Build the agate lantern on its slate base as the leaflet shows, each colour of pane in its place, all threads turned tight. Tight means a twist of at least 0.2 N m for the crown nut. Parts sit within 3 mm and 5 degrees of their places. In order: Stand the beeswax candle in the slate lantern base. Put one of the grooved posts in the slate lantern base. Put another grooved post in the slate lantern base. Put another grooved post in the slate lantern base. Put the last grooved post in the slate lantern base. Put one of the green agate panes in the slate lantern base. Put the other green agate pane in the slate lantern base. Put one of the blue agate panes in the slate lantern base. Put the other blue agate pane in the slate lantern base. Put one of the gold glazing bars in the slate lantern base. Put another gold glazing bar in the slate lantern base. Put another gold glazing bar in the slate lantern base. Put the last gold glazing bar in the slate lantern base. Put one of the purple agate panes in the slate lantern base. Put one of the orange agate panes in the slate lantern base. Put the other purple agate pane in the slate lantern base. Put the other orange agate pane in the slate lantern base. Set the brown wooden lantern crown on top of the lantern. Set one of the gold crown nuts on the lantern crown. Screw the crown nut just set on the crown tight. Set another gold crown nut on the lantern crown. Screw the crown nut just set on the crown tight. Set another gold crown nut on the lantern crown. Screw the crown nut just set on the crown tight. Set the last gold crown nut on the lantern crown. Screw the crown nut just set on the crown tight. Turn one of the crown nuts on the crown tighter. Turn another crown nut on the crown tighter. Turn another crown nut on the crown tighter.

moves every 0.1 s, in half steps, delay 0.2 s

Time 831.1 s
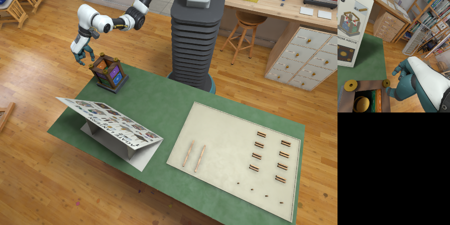C562 R387656410499600499416499445022t515521625i515572626m506543574r490540566l479539560e444647484

Rt500492501i501510501m499501511
Rt500480501i501521501m498512532
Rt500472499i504524500m498539547
Rt500474497i506520498m500559538
Ri507514497m502546519
Rm502526502
Rm501511499
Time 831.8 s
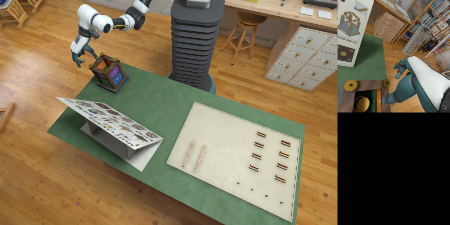C562 R387656410499600499416499445077t515495625i519598626m504576622r490540566l479539560e444647484

Rm500507500
hold
hold
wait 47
R504484501500490500500t500515502i500486502m500490500
R504474501500478500500t500518502i500483502m500488500
